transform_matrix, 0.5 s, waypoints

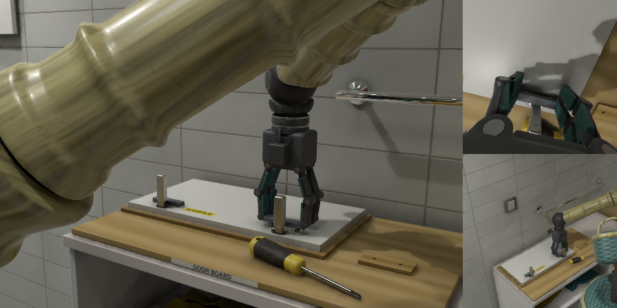R 653 -329 60, 0 0 -100, -10 -100 0, 69. Camera -139 -635 344, 87 46 -21, 47 -88 0
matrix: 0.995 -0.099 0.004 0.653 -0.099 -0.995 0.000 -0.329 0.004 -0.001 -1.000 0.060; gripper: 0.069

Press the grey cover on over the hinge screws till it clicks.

matrix: 0.995 -0.099 0.003 0.653 -0.099 -0.995 0.000 -0.332 0.003 0.000 -1.000 0.053; gripper: 0.059
